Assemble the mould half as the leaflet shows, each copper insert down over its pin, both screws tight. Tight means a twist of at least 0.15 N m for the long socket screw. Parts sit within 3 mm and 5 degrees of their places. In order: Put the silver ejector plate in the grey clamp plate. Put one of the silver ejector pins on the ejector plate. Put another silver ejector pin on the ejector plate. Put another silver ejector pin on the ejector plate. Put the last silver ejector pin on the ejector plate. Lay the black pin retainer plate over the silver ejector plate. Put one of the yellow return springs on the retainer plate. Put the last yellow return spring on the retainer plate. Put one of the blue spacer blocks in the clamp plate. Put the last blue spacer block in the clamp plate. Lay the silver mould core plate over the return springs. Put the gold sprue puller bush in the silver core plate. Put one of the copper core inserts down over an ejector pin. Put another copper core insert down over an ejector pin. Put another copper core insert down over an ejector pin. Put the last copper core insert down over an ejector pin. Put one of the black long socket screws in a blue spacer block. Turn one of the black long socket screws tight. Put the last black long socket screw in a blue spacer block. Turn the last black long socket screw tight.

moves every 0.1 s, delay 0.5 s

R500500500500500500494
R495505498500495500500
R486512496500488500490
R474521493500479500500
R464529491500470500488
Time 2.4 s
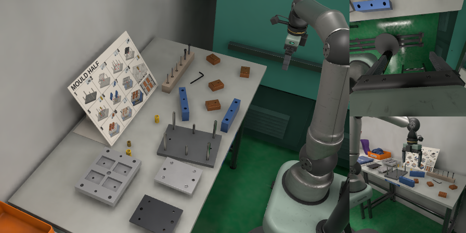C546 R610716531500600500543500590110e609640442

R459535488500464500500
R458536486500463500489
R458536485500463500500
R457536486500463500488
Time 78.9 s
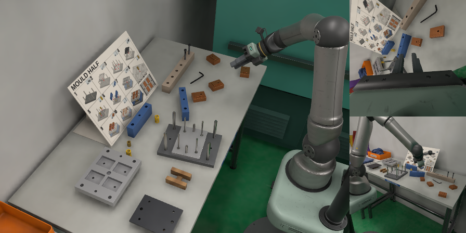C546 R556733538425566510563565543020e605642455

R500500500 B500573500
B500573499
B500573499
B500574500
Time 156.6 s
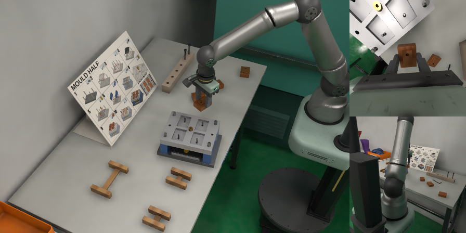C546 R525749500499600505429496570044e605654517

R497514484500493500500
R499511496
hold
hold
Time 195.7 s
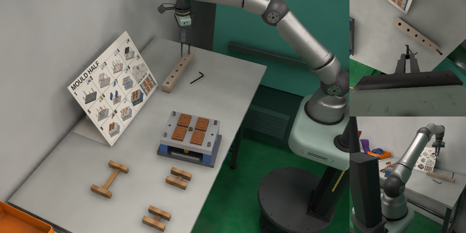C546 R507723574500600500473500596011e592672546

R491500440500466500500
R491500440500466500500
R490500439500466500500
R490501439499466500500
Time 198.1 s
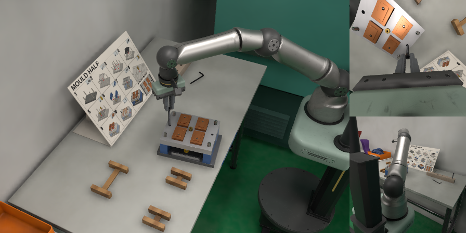C546 R493736485500600500410500457011e579681512

hold
R500502500
R500511500
R500521500
R500528500
R500531500
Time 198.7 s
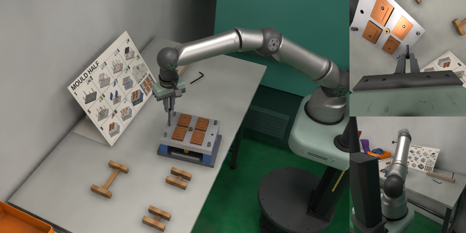C546 R493738485500600500410500457011e579681512

R500529500
R500523500
R500513500
hold
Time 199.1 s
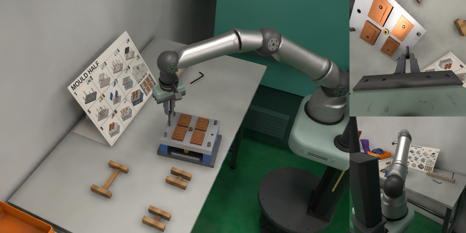C546 R493743485500600500410500457011e579681513

hold
hold
R500500501
R500502500
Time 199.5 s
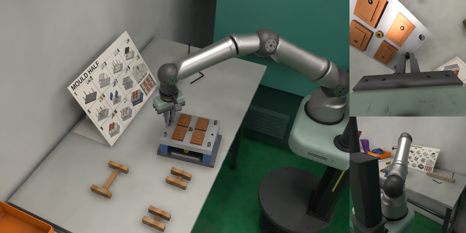C546 R493756485500600500410500457011e577683514

R500503500
R499503500
R499503500
hold
R499500500
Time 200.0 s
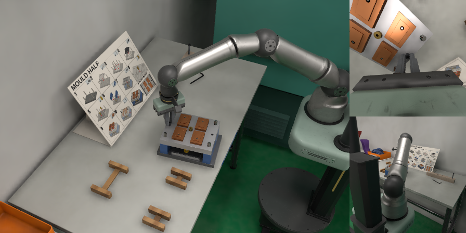C546 R493756485500600500410500457011e577683514

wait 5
R499500500500507500500
R499501500500518500500
R499501500500533500500
R499501500500547500500
R499501500500553500500
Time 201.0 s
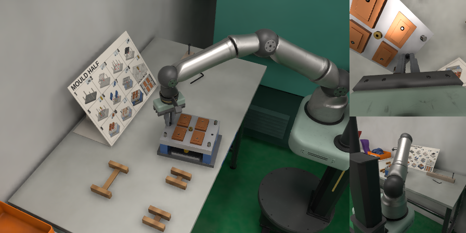C546 R493757485500600500410500457011e577683514

R499501500500555500500
R499501500500555500500
R498501500500555500500
R498500500501555500500
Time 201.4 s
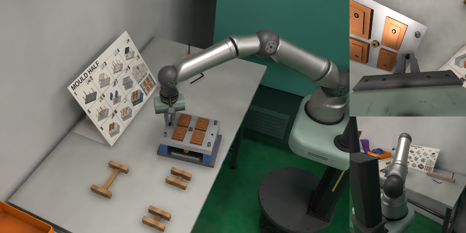C546 R493757485501600500400501502011e578683512

R498500500501555500500
R498500501500554501500
R498500501500555501500
R498500501501555501500
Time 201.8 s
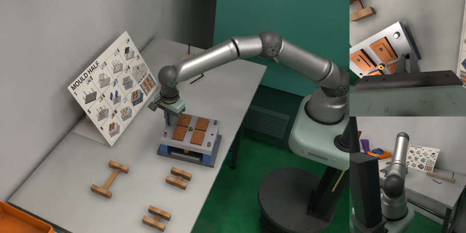C546 R493757485501600500434501575011e579682507

R498500501501555501500
R498500501500555501500
R498500502500555500500
R498500502501554500500
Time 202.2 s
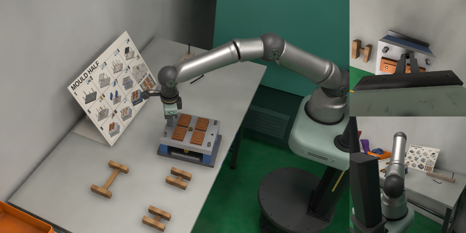C546 R493757485501600500511500599011e580681503

R498500502501554500500
R498500502501555501500
R499500502501555501500
R499500502501555500500
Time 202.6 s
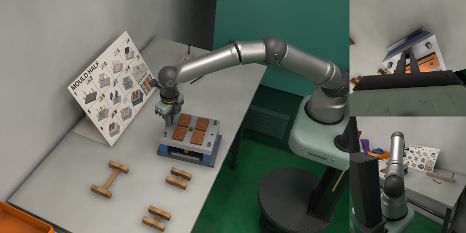C546 R493757485501600499581500559011e581681499

R499500502501555500500
R499500502501555500500
R499500502501551500500
R500500502501532500500
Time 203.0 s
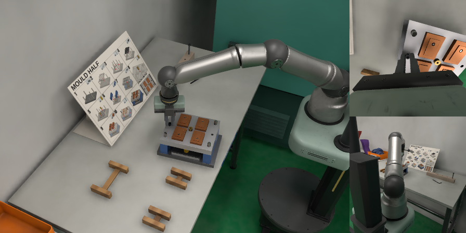C546 R493757485501600499598499482011e581682495

hold
R500500502501502500500
hold
R500500502501501500510
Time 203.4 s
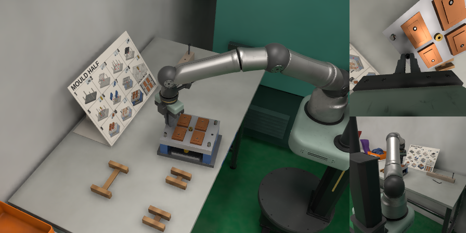C546 R493757485501600499562499421011e582683492

hold
hold
hold
R500500499500496500500
R500500500500478500500
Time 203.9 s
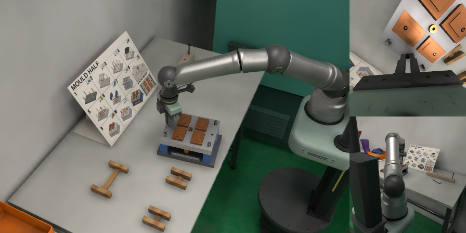C546 R493757485500600500546499411011e582683490

R500500500500458500500
R500500500500449500500
R500500500500448500500
R500500500500448500500
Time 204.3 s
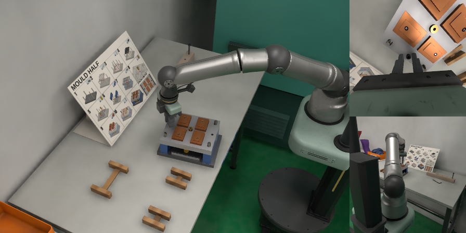C546 R493757485500600500545500411021e582683490

R500500500500449500500
R500500500500449500500
R500500500500448499500
R500500500500448499500
